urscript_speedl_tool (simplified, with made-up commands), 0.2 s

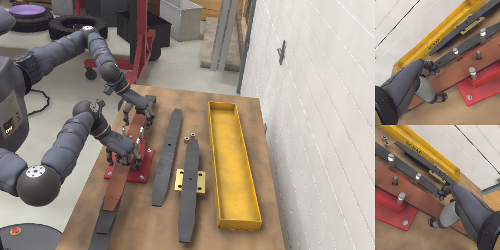R -144 789 988, 2 100 4, 100 -2 -8, 62, tips 15 8 124, 24 85 125, 6 85 125, -10 40 66, -22 39 59. L -125 791 1238, 1 100 -4, -100 1 8, 62, tips 15 -8 125, 24 -85 125, 7 -85 126, -10 -40 66, -21 -39 60. Base. Camera 892, 5 53 85, 100 -8 0

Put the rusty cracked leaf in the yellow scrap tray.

right: speedl(in_tool([0.005, 0.002, 0.000, 0.00, 0.00, 0.00]), a=5)
right: rq_move(117)
right: set_thumb([0.000, 0.024, 0.000])
right: set_index([0.000, -0.027, 0.000])
right: set_middle([0.000, -0.027, 0.000])
right: set_ring([0.000, 0.000, 0.000])
right: set_little([0.000, 0.000, 0.000])
left: speedl(in_tool([-0.004, -0.003, -0.004, 0.00, 0.00, 0.00]), a=5)
left: rq_move(114)
left: set_thumb([0.000, -0.019, 0.000])
left: set_index([-0.005, 0.026, 0.000])
left: set_middle([0.000, 0.026, 0.000])
left: set_ring([0.000, 0.000, 0.000])
left: set_little([0.000, 0.000, 0.000])
set_base([0.000, 0.000, 0.00])
